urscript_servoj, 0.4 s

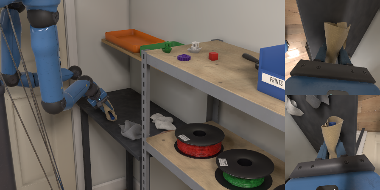R joints -44 -2 95 -21 -62 -39, 457 49 62, 58 12 -81, -81 8 -57, 25. L joints -4 -15 107 8 -58 -96, 466 160 60, 55 -16 -82, 82 -8 57, 36. Torso joints 723. Base. Camera -366 -1725 899, 47 81 -36, 86 -50 0
servoj([-0.7660, -0.0350, 1.6546, -0.3640, -1.0907, -0.6782]) # right
rq_move(188) # right
servoj([-0.0725, -0.2556, 1.8665, 0.1471, -1.0096, -1.6742]) # left
rq_move(156) # left
set_torso([0.723])
set_base([0.000, 0.000, 0.0000])

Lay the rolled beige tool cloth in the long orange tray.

servoj([-0.7666, -0.0358, 1.6501, -0.3643, -1.0872, -0.6778]) # right
rq_move(203) # right
servoj([-0.0709, -0.2589, 1.8644, 0.1499, -1.0015, -1.6768]) # left
rq_move(172) # left
set_torso([0.755])
